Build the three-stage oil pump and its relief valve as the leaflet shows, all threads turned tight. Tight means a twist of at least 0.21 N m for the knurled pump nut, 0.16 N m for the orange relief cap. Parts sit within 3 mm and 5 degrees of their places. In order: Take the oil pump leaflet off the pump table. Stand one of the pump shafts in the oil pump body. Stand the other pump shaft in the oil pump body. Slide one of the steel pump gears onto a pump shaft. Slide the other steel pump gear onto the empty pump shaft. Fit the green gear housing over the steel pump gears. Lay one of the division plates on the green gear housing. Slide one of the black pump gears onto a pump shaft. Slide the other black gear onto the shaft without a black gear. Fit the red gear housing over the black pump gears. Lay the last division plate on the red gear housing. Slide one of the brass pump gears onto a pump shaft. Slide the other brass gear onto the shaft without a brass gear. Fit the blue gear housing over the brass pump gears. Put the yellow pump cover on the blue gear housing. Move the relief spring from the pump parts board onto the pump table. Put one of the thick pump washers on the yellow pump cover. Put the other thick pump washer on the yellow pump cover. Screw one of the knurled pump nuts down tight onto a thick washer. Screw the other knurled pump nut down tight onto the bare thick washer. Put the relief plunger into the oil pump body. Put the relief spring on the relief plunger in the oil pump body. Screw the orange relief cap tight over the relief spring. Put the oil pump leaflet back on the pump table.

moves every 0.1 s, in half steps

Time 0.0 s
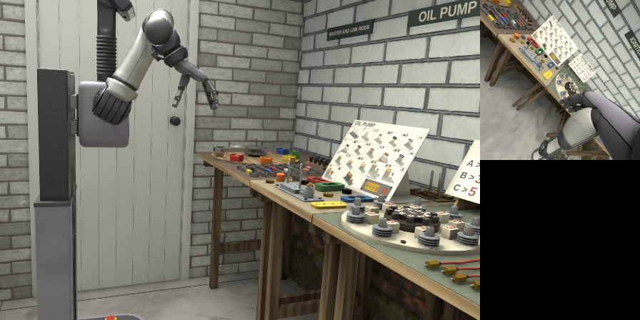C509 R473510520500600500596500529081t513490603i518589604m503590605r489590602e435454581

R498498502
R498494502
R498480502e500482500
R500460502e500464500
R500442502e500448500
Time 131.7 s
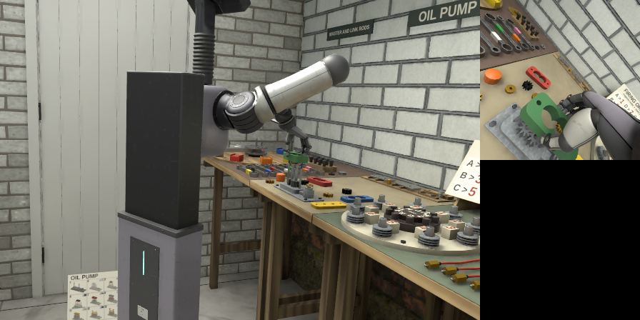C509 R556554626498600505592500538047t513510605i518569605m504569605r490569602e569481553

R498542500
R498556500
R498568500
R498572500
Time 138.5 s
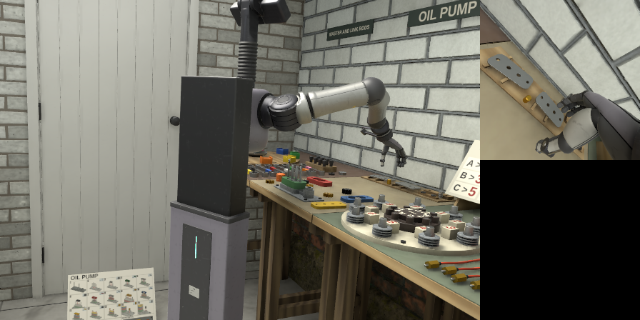C509 R659564660500600499596500527063t513501605i518577605m504577605r490577602e608494588

hold
hold
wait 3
R500498500
R508496499
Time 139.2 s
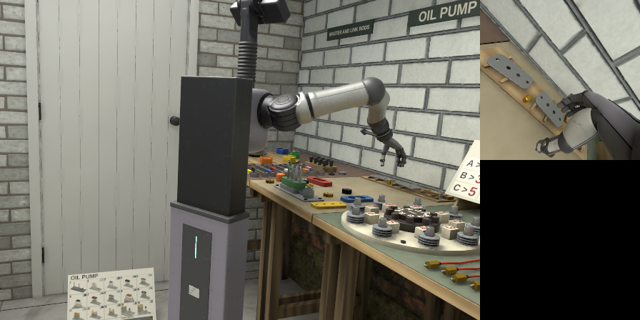C509 R659564660500600499596500527063t513501605i518577605m504577605r490577602e608494588

R524498496
R548512494
R569534490
R581554490
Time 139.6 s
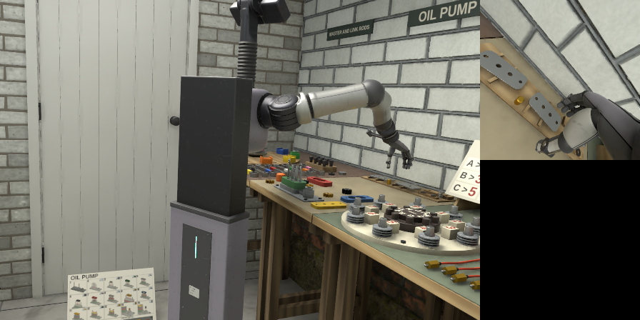C509 R665565659500600499596500527063t513501605i518577605m504577605r490577602e608496590

R585562489
R577562489
R563556491
R541544493
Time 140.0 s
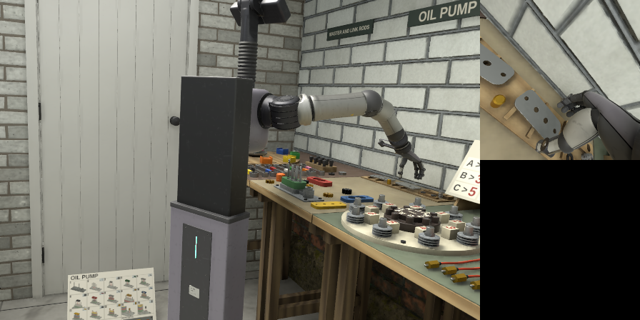C509 R678576657500600499596500527063t513501605i518577605m504577605r490577602e609504597

R524530496
R510518498
hold
R500502500
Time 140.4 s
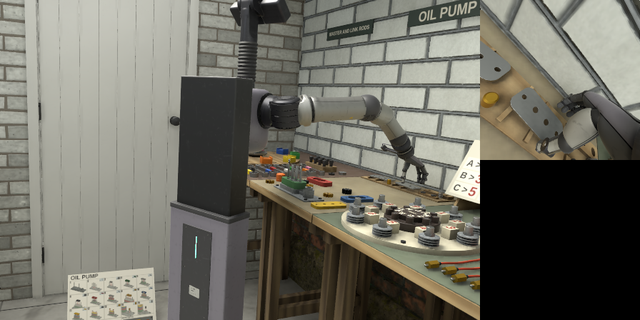C509 R681579657500600499596500527063t513501605i518577605m504577605r490577602e610508600

hold
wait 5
R496510499
R496520499
R496526499
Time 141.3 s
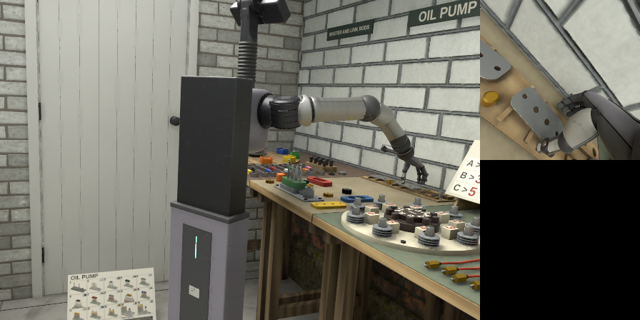C509 R681581657500600499596500527063t513501605i518577605m504577605r490577602e610508600

R498524500
R498516500
R498508500
hold
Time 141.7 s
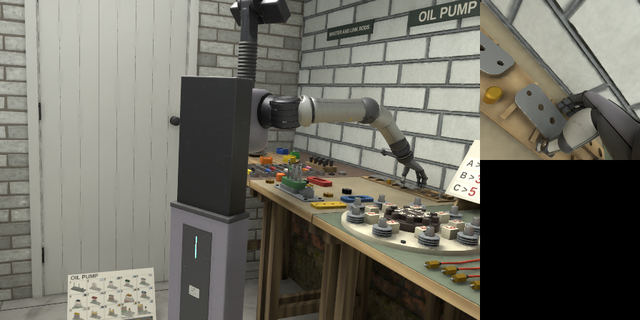C509 R681584657500600499596500527063t513501605i518577605m504577605r490577602e609510601

hold
hold
Rt499504500i500496500m500496500r500496500
Rt499512500i500489500m500488500r500489500
Ri500489500m500488500r500489500
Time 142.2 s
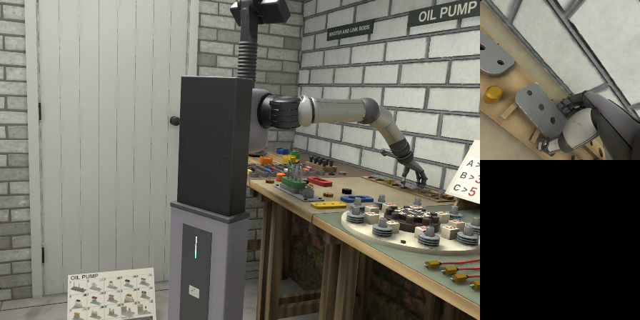C509 R681584657500600499596500527054t512505605i518572606m504572605r490573602e609510601

Rt500510500i500494500m500495500r500494500
Rt501506500m500499500r500499500
Rt501521497i499490499m500496499r500498499
Rt503535492i499482497m500491498r500496499
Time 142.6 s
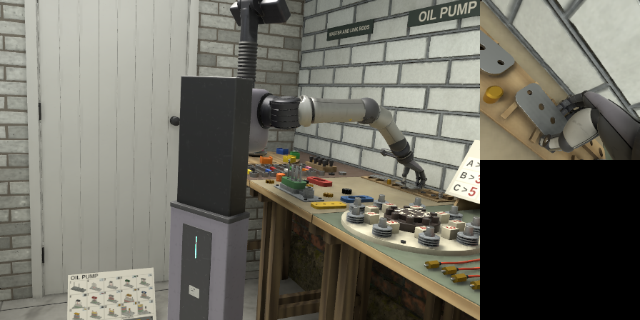C509 R681584657500600499596500527047t513509605i518568606m504569605r490568602e609510601

Rt503538489i499479496m500489497r500495499
R498494498t503539488i500477495m500486497
R496482499i500476495r500494500
R490466500t502538488
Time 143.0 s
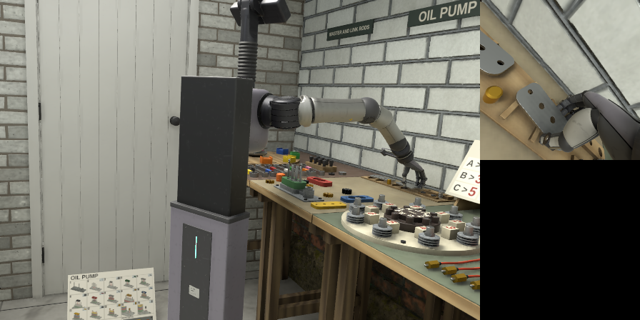C509 R681583657500600499596500527046t514510605i518568606m503568605r489568602e609510601

R459448499500498500500e502460455
R423438499502496500500e501440435
R386436500t501536489i499478495m501487497r501495499e496430419
R366440499504494501500t500535490i499479495m501488497e492436418
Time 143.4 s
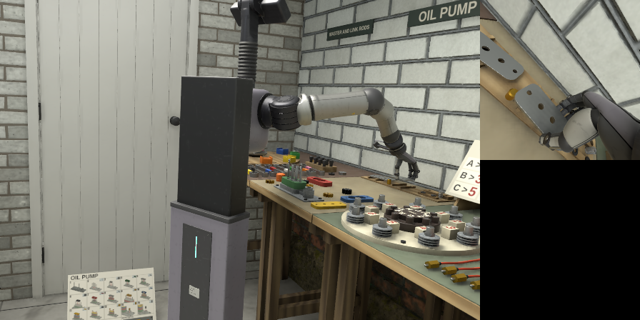C509 R670575657501600500596500528046t514510605i518568606m504568605r489568602e610502593

R354446499504494501500t500533491i499480496e490450421
R348452500504492501500i500481496m500489497r500496500
R346454501t500533492
R346454501502494502500
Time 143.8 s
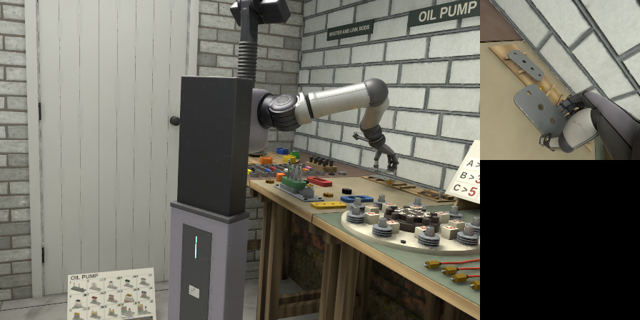C509 R647568657500600502595499532046t513509605i518568605m503568605r489568602e608495582

R346454501502494502500
R347456498502492502500t500532492i500482497m500490498
R347456498503492504500e489484473
R347456498503492504500
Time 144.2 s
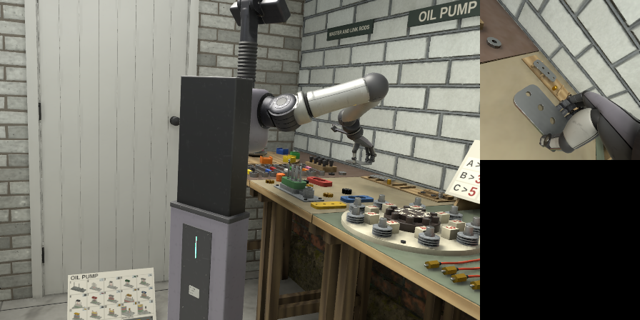C509 R624562657499600503594500535046t512509605i518568606m503568605r489568602e606491576

R347456498503494504500
R352458500502494502500
R364464499502494502500
R380474499502494502500
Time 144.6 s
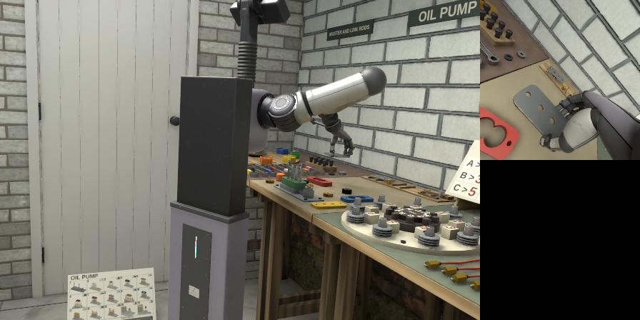C509 R602556657498600505592500538046t512509605i518568606m503568605r489568602e604486577

R408484498
R437494499
R464498500
hold
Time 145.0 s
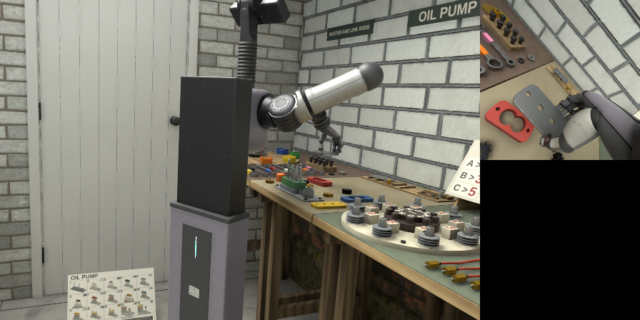C509 R593555656498600505592500539046t512509605i518568606m503568605r489568602e603483581

hold
hold
hold
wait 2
R498498500 B496500500
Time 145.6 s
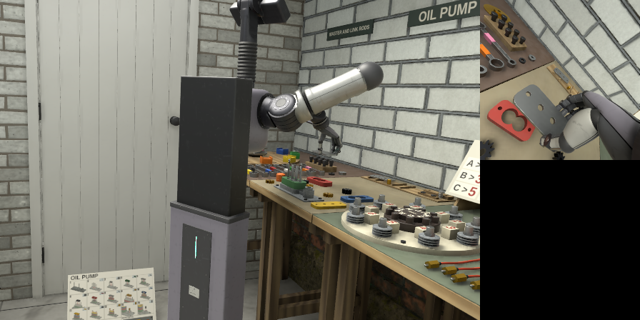C509 R592555656498600505592500539046t512509605i518568606m503568605r489568602e603482581

B486501500
B472502500
B458504501
B447504501
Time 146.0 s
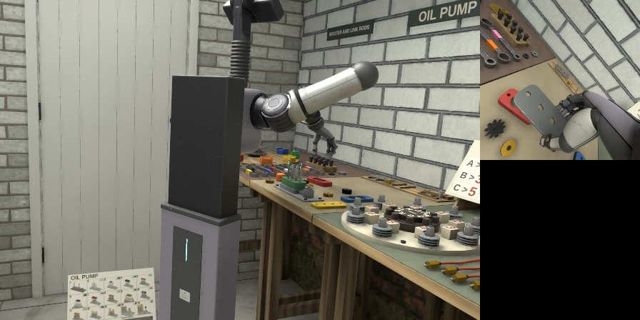C509 R584555647497600505592500540046t512509605i518568606m503568605r489568602e596482574

B441505501
B439505500
B442505500
B448504501
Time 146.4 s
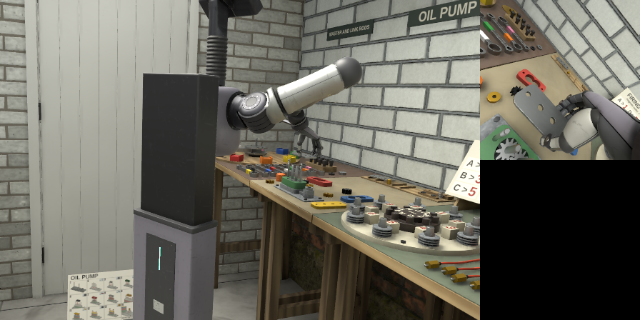C509 R566555628498600505592500540046t512509605i518568606m503568605r489568602e579482555

B458503501
B472502500
B487501500
R503502508
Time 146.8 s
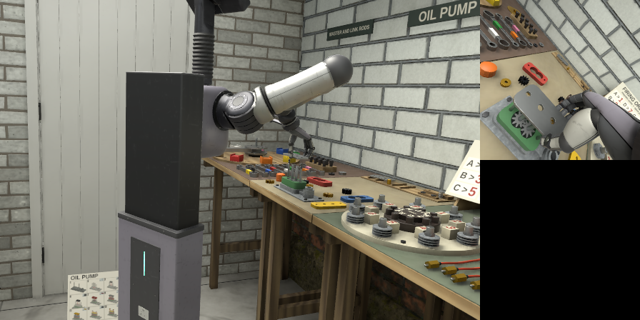C509 R559554620498600506592500540046t512509605i518568606m503568605r489568602e570482546

Rt502533492
hold
hold
hold
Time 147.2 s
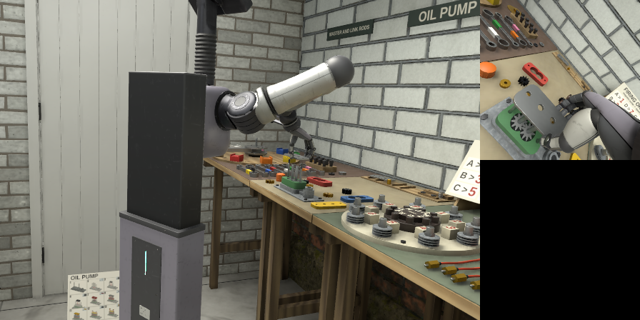C509 R560555621498600505592500540046t512509605i518568606m503568605r489568602e570482546

hold
hold
hold
hold
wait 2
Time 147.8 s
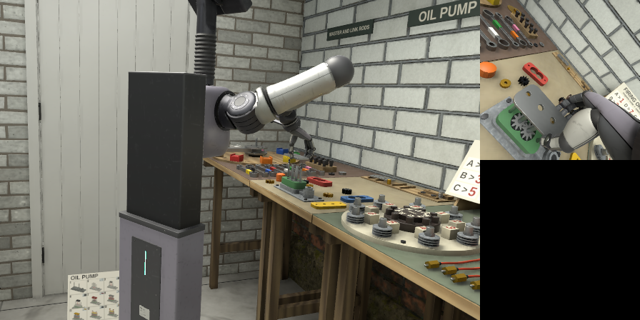C509 R559555621498600505592500540046t512509605i518568606m503568605r489568602e570482546

hold
R496510501
R496522499498502500500
R496528499
R496526499
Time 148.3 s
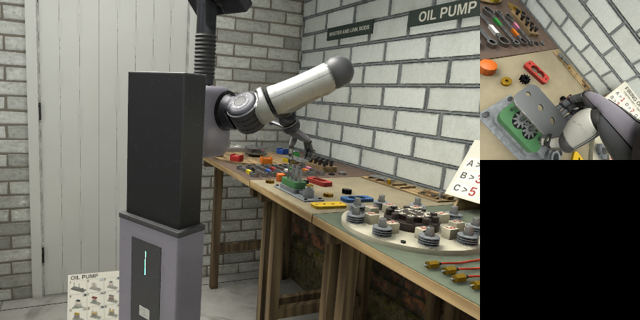C509 R559557621498600505592500539046t512509605i518568606m503568605r489568602e571483548

R496528501
R496532501
R498540500
R498546500
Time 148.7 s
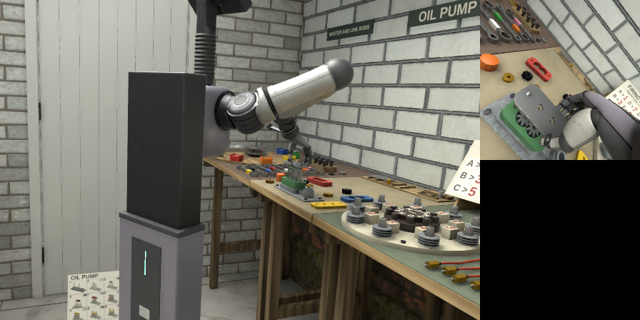C509 R559563621498600504592501539046t512509605i518568606m503568605r489568602e571484551

R498556500
R498564500
R498560500
R498548498
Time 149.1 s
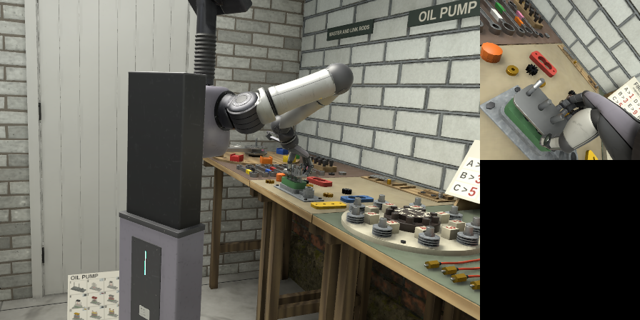C509 R559572621498600504592501539046t512509605i518568606m503568605r489568602e573487556

R498530500
hold
hold
hold
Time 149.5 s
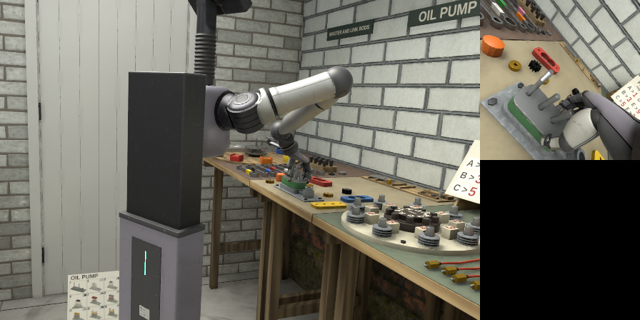C509 R559576621498600504592501539046t512509605i518568606m503568605r489568602e573489558

hold
hold
Rt502525495i499486497m501492498r500497500
Rt500509500i499495500m500497500r500499500
Rt500499500i500501500m500501500r500501500
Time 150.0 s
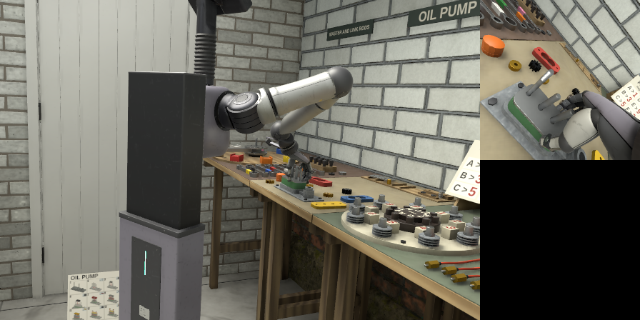C509 R559576621498600504592501539048t512508605i518568606m504568605r489568602e573489558

Rt500498500i501502500m500502500r500502500
Rt500498500i501503500m500504500r500504500
Rt500497500i500504500m500504500r500505500
Rt500494499i500507500m500506500r500506500
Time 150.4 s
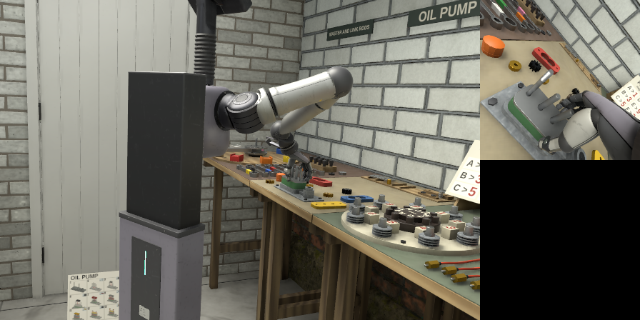C509 R559576621498600505592501539054t512505605i518571606m503572605r489572603e573489558

Rt500497500i499503500m500503500r500503500
R498496500t500499500
R498482500t500502500
R498460500
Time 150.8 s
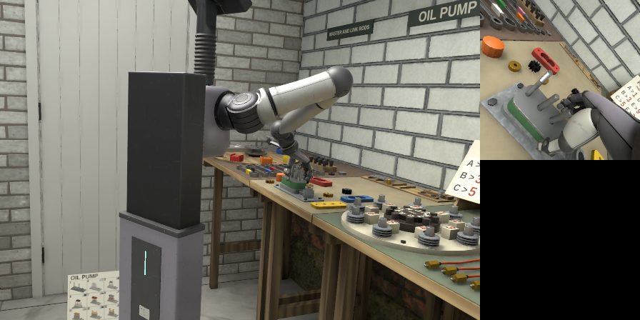C509 R559575621497600504592501539059t512503605i518575606m503575605r489575603e573489557

R498422500e490472457
R506394501500500498500e485466440
R538396506498498498500
R573420510495494497500
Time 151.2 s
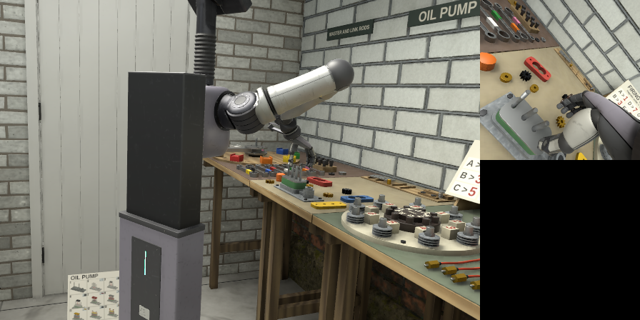C509 R562561621498600504592500539058t512504604i517575606m503575605r489575603e572485550

R606468516495490497500
R625512519493488495500
R634544521491486495500
R636560521491486493500
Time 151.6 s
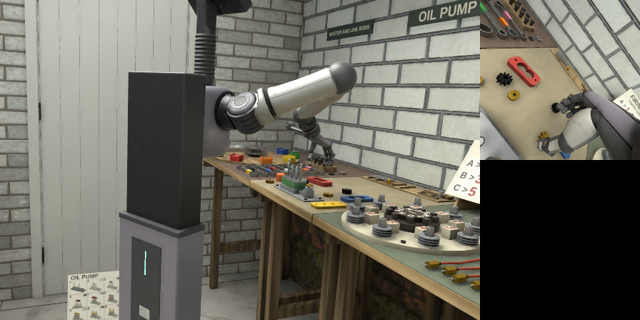C509 R581562624499600500589500545058t512504604i517575606m503575605r489575603e572487544

R635568519491486493500
R633570517493486493500
R620568515493488493500
R602562515493490495500
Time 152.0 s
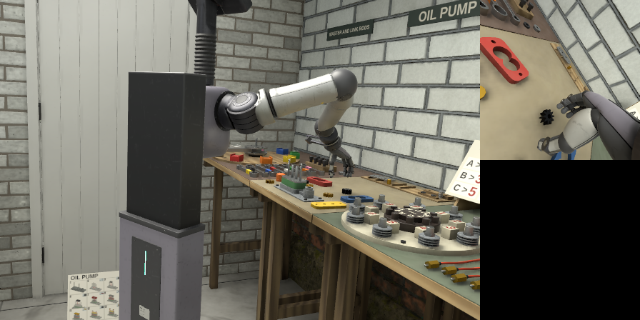C509 R601572627502600496586500551058t512504604i517575606m503575605r489575603e574491549

R573550512495492497500
R546538506497494496500
R523524504
R508512501
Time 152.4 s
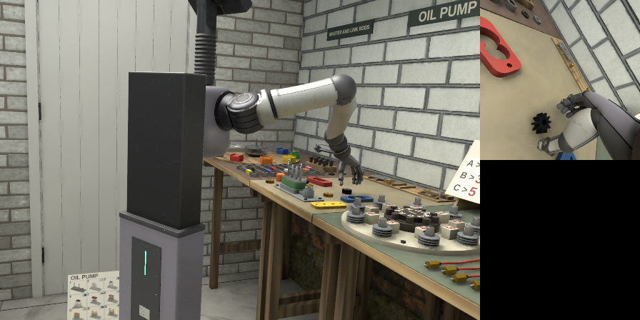C509 R609578628504600494584500554058t512504604i517575606m503575605r489575603e575494554

hold
hold
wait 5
R498504500t500505500i500496500m500495500r500496500
R498512500e504512501
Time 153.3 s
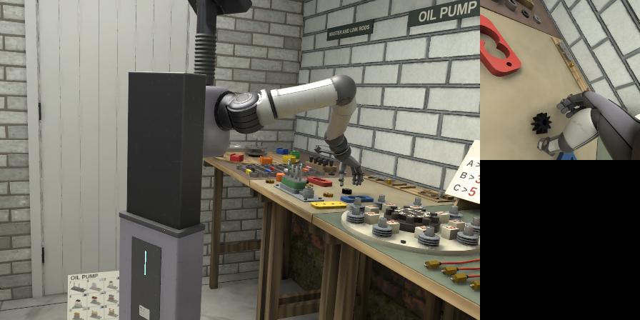C509 R609579628504600494584500554057t512505604i517574606m503574605r489574603e576495554

R498518502t500505500i500496500m500495500r500496500
R498520502500502500500t500501500i500500499m500499500r500497500
R498520502t501510499i500495499m500497499
R498520500t500501500i500498500m500499500
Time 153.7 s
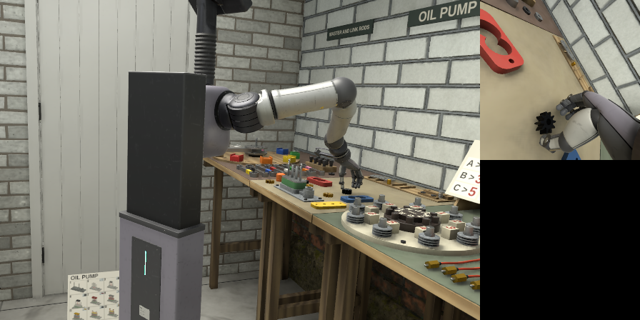C509 R609582628504600494585500553047t513510604i517570605m504569605r489570603e576497555

R498520500t500509499i500494500m500496499
R498518498t500497500i500501500m500501500
R498512500m500501500
hold
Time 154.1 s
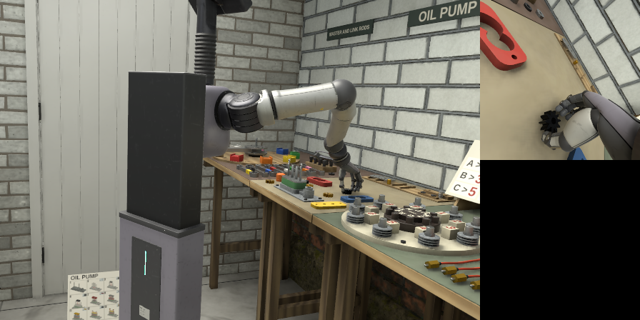C509 R609585628504600494585500553043t513513604i517568605m504568605r489569603e576498556

hold
hold
hold
Rt500509500i500491500m500492500r500491500
Rt500512500i500488500m500488500r500488500
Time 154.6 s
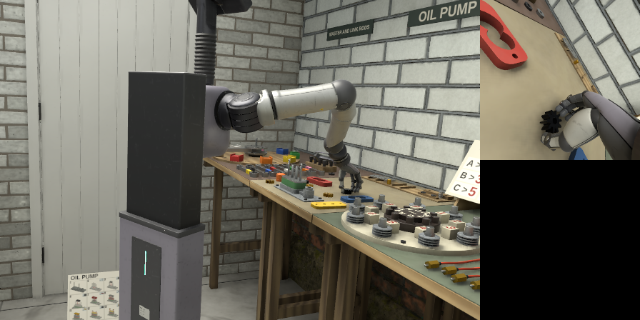C509 R609586628504600494585500553037t513515604i517564605m504565605r489565603e576498557

Ri500489500m500489500r500489499
Rt500503500i500499500m500501500r500496499
Rt500506498i500499499m500503499
Rt501512497i500496499m500501499
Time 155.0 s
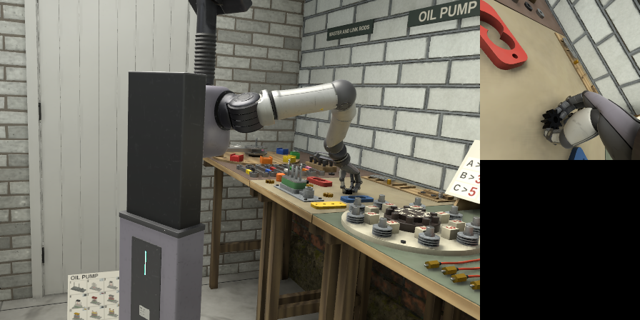C509 R609586628504600494585500553027t513521604i518560605m504561605r489558602e576498557

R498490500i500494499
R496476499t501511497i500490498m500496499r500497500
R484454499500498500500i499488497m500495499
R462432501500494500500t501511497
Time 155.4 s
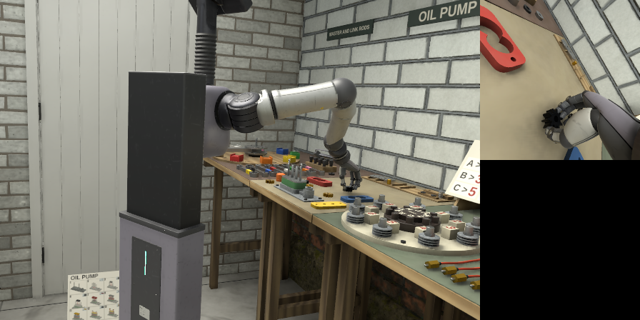C509 R608582628504600494584500554024t513523603i517559605m503559604r489556602e576497556

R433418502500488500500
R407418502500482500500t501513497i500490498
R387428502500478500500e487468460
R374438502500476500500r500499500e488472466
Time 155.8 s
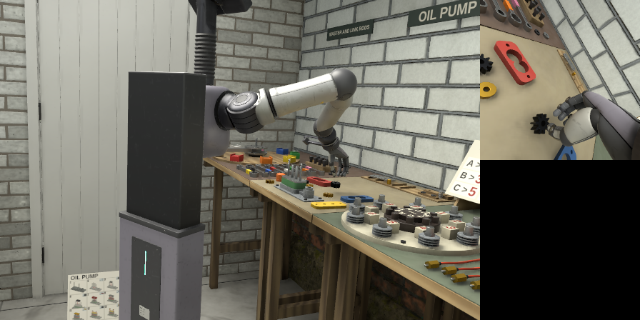C509 R595570628505600495579500561010t513531602i517552603m504556604r489555602e574491550

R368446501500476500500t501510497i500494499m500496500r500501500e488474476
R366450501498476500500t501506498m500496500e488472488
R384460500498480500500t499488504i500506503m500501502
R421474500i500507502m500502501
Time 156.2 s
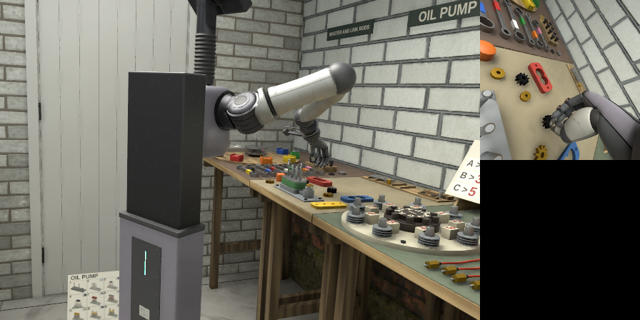C509 R576563628506600495571500570009t513532602i517552605m504555605r489556602e573487547

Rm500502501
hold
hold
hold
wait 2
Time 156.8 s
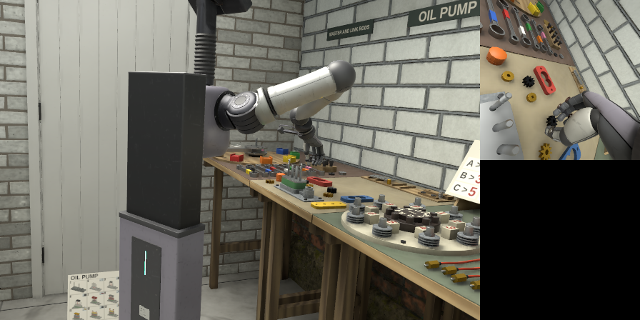C509 R573562628505600495570500571020t513523605i517556605m503556605r489556602e572486547

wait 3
R500498500t500499500
R506492501t500491500i500509500m500509500r500509500
R518490501t500487500i500513500m500513500r500512500
R543508503r500511500
R568534504500502500500
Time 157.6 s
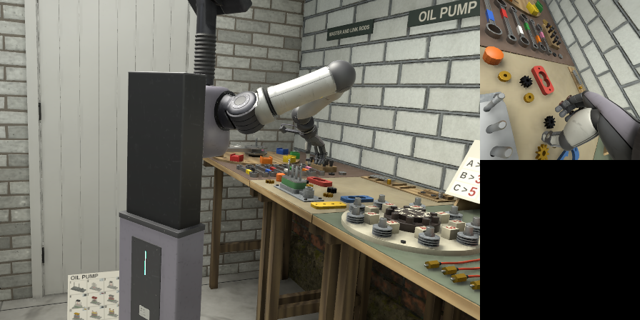C509 R575561628505600495570500571042t513513605i517567605m503567605r489567602e572486546

R586560505
R592574504
R584574504t500499500
R567566502
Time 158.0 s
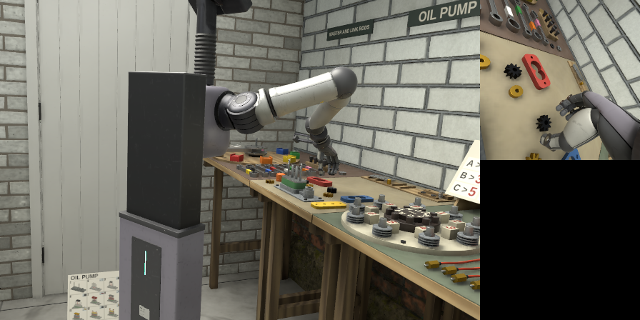C509 R588571629505600494571501571046t513510605i517569605m503569605r489569602e574491548

R547552502
R527538501
R512522500
hold
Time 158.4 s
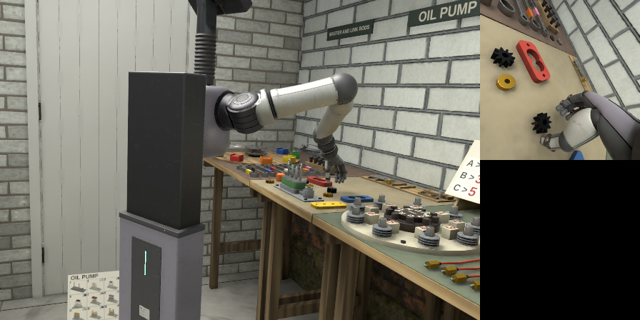C509 R595578629505600495571500571046t513510605i517569605m503569605r489569602e575494551

R500502500
R498500500500502500500
hold
hold
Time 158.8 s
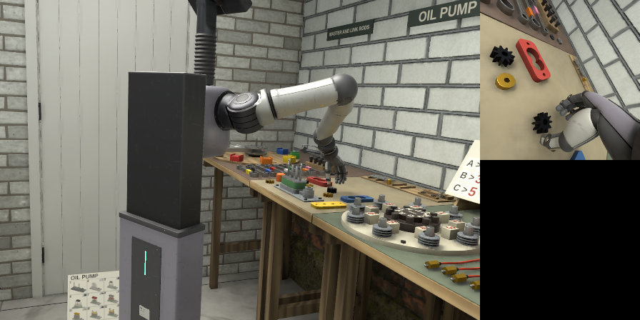C509 R595579629505600495571500570046t513510605i517569605m503569605r489569602e575494551

R498498500
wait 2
R500514500
R500528502
R500538502502500500500
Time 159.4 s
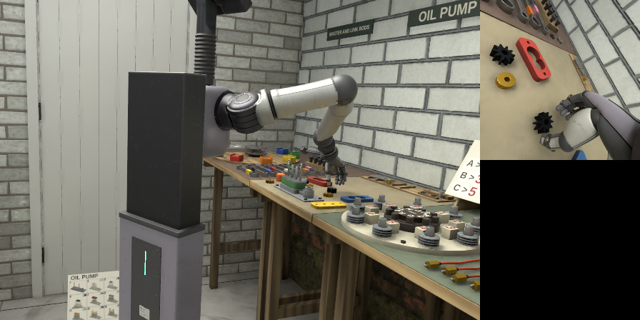C509 R595581629505600495571500570046t513510605i517569605m503569605r489569602e576495552

R498536502
R498524500
hold
hold
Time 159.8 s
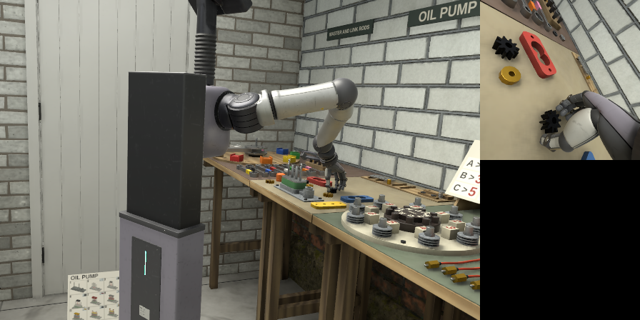C509 R595585629505600495571500570046t513510605i517569605m503569605r489569602e576497553

R498500500
hold
hold
Rt500508500i500492500m500492500r500492500
Rt500512500i500488500m500488500r500488500
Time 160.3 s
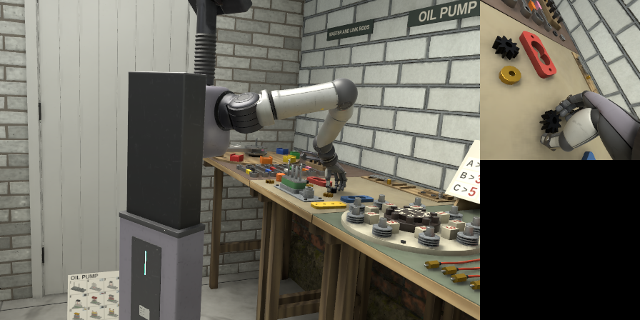C509 R595586629505600496571500570039t513514605i517565605m503565605r489565602e576498553

Rt500512500i500489500m500489500r500489500
Rt500504499i500499500m500500499r500495500
Rt501507498i500497499m500501499r500498500
Rt501510497i500495498m500500499
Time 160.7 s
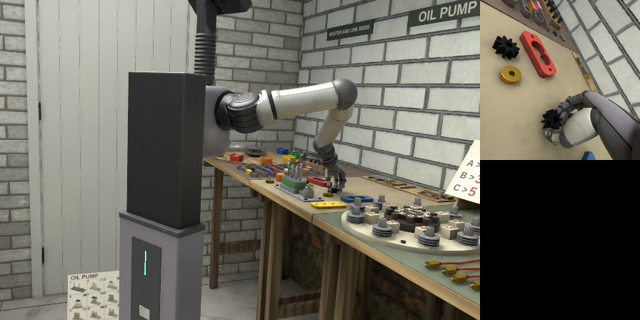C509 R595586629505600496571500570026t513521604i517560605m503560604r489557602e576498553

R498490500
R498476500t501509498i500492499m500497500r500498500
R492452499
R480424500t501509498i500491498m500496499
